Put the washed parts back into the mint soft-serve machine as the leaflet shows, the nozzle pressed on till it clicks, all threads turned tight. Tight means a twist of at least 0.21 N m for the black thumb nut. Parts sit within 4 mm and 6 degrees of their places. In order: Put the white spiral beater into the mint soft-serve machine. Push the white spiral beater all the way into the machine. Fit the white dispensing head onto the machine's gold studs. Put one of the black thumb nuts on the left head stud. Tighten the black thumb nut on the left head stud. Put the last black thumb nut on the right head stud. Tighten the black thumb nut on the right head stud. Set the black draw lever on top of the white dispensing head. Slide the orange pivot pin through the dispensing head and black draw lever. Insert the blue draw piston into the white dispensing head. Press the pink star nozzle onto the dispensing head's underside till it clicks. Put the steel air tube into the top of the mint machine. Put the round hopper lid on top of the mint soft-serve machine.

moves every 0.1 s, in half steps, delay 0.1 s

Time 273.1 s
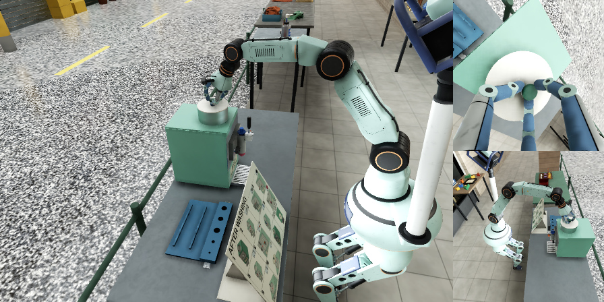C536 R478641533460589521496476597019t500484645i517509646m485509645e580583480

hold
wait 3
Rt500507497i486493493m512496495
R500498500t500502499i496498498m503499499
R500496500t500498500i501501500m499501500
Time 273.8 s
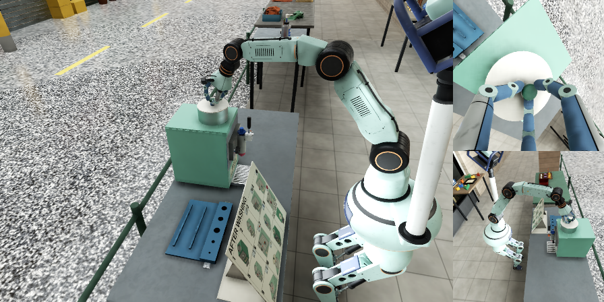C536 R478641533460589521496476597020t500483645i517509646m484509645e580584481

R500496500t500496500i503502500m497502500
Rt500493500i505503500m495503500
Rt500492501i506504500m493504500
Rm494503501
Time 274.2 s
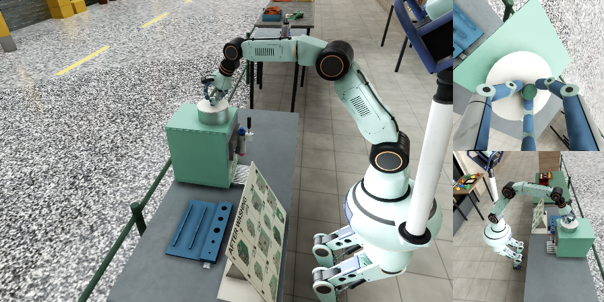C536 R478641533460589521496476597030t500478645i521512646m480512646e580584481

Rt500496501i502502501m497502501
hold
hold
R501482502
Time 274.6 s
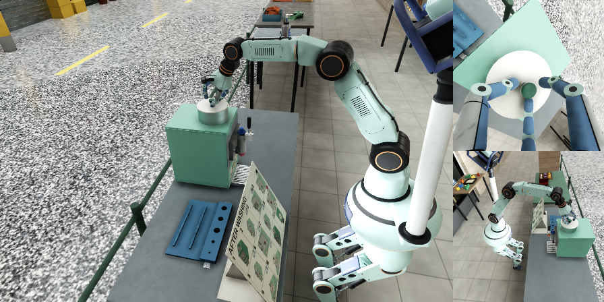C536 R478641533460589521496476597039t500473646i524514647m476514646e580584481

R503464501t500494500i505502500m495502500
R506452499
R513446499499500498500i504502500
R546450499498500497500
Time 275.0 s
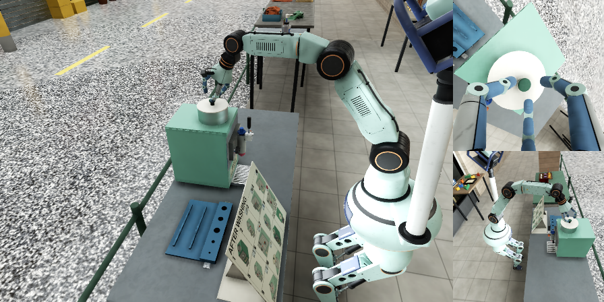C536 R480631533461590520496476597049t500467646i528516647m472516647e581583480

R581464496495498496500
R610478493
R624488494496498498500
R629494491499500498500
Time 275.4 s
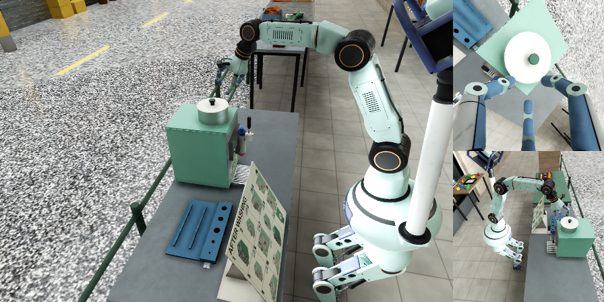C536 R502625532462591518495479598050t500467646i528516647m471516647e598572474

R624500489
R611504488503502501500
R596504490503502501500
R572502492503502501500
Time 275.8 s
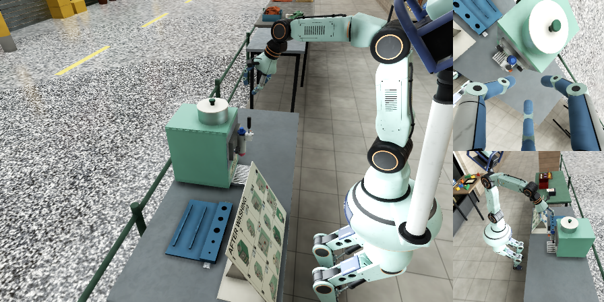C536 R526626529460590519496477597050t500467646i528516647m471516647e617565461

R546502496503502501500
R520502498
R506502499
hold
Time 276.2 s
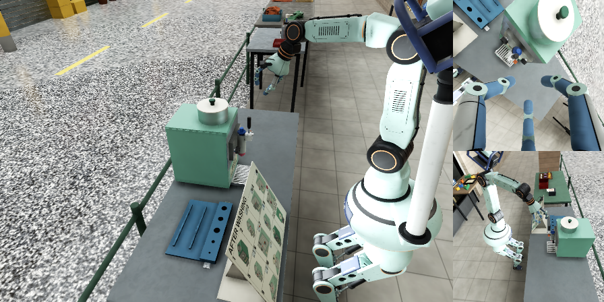C536 R533626528460589521497476597050t500467646i528516647m471516647e622564457

hold
hold
hold
hold
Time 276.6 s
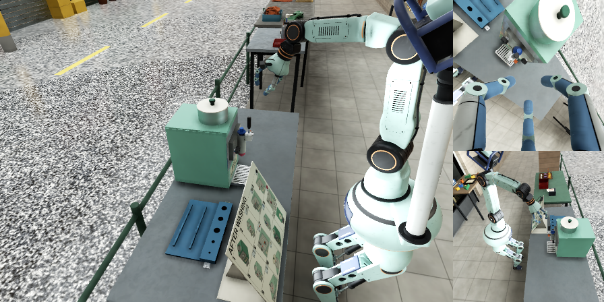C536 R533626528460589521497476597050t500467646i528516647m471516647e621564457

hold
hold
hold
hold
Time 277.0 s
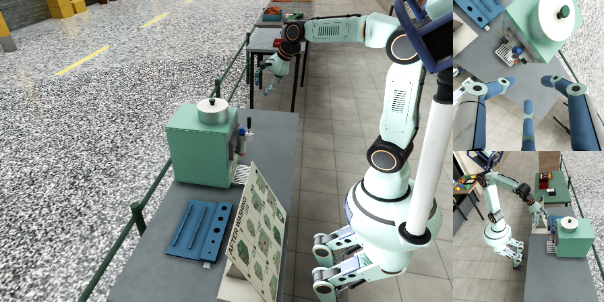C536 R533626528460589521497476597050t500467646i528516647m471516647e621564457

done
